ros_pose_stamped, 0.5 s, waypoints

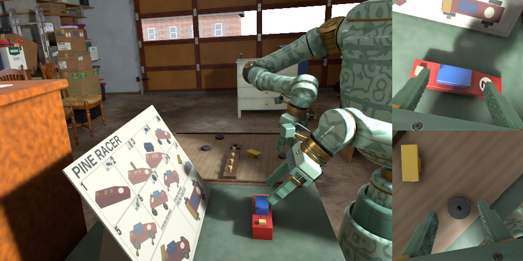R 305 -215 794, 13 -26 -96, -91 -40 -1, 56. L 557 68 820, 56 -38 -74, -55 -84 1, 76. Base. Camera 939 605 1175, -34 -89 -30, -93 37 -6
right_pose: {position: {x: 0.3051, y: -0.2154, z: 0.7939}, orientation: {x: 0.828, y: -0.540, z: 0.127, w: 0.077}}
right_gripper: {position: 0.0562}
left_pose: {position: {x: 0.5568, y: 0.0680, z: 0.8199}, orientation: {x: 0.895, y: -0.264, z: 0.342, w: 0.109}}
left_gripper: {position: 0.0760}
base: {forward: 0.0000, left: 0.0000, turn_left: 0.000}

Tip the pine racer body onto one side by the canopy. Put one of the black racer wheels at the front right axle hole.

right_pose: {position: {x: 0.3052, y: -0.2165, z: 0.7670}, orientation: {x: 0.790, y: -0.574, z: 0.173, w: 0.124}}
right_gripper: {position: 0.0482}
left_pose: {position: {x: 0.5700, y: 0.0613, z: 0.7876}, orientation: {x: 0.899, y: -0.260, z: 0.340, w: 0.098}}
left_gripper: {position: 0.0700}
base: {forward: 0.0001, left: 0.0000, turn_left: 0.000}
